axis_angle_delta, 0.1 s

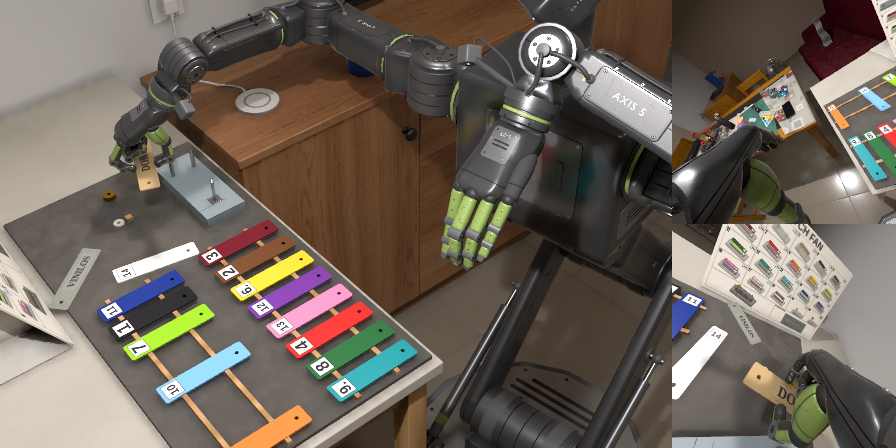R 373 -624 942, -2 -2 -100, 85 -53 0, 19, tips 17 23 107, 17 69 108, 6 45 62, -10 42 56, -22 41 51. L 365 92 1191, 0 0 -100, -100 0 0, 96, tips 15 12 123, 21 -106 124, 4 -106 125, -13 -107 122, -28 -104 102. Base. Camera 1088 570 1945, -53 -54 -65, -67 74 -6

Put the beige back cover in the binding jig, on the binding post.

right position: -3.6 1.8 0.0; rotation: 0.05 0.03 1.00 9.5; gripper: 0.4; thumb: 0.0 0.6 -0.2; index: 0.1 -0.8 -0.3; middle: 0.0 -0.1 0.0; ring: 0.0 0.0 0.0; little: 0.1 -0.1 0.0
left position: 0.0 0.0 0.0; rotation: -0.35 -0.91 -0.20 0.1
